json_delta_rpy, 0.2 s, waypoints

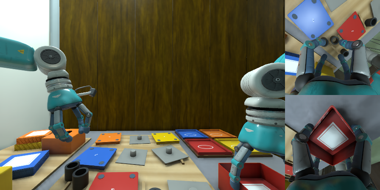R 400 -258 61, 0 2 -100, -100 -2 0, 115, tips 0 -64 124, 62 0 125, 0 64 124, -62 0 125. L 481 194 137, 0 -31 -95, 7 -95 31, 49, tips 0 31 123, 31 0 123, 0 -31 123, -31 0 123. Base. Head 0 0. Camera 168 0 247, 100 0 0, 0 -100 0

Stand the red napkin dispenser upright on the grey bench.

{"right": {"position": {"x": -0.3, "y": -0.6, "z": -4.2}, "rotation": {"roll": 0.1, "pitch": 0.0, "yaw": 0.0}, "grip": 0.80, "thumb": {"thumb_x": 0.0, "thumb_y": 27.2, "thumb_z": 1.6}, "index": {"index_x": -39.2, "index_y": 0.0, "index_z": -0.6}, "middle": {"middle_x": 0.0, "middle_y": -42.9, "middle_z": -1.0}, "ring": {"ring_x": 39.0, "ring_y": 0.0, "ring_z": -0.8}}, "left": {"position": {"x": 3.2, "y": 5.9, "z": -21.9}, "rotation": {"roll": 9.3, "pitch": 0.3, "yaw": 0.6}, "grip": 0.38, "thumb": {"thumb_x": 0.0, "thumb_y": 0.1, "thumb_z": 0.4}, "index": {"index_x": -0.2, "index_y": 0.0, "index_z": 0.1}, "middle": {"middle_x": 0.0, "middle_y": 0.2, "middle_z": 0.1}, "ring": {"ring_x": 0.1, "ring_y": 0.0, "ring_z": 0.2}}}
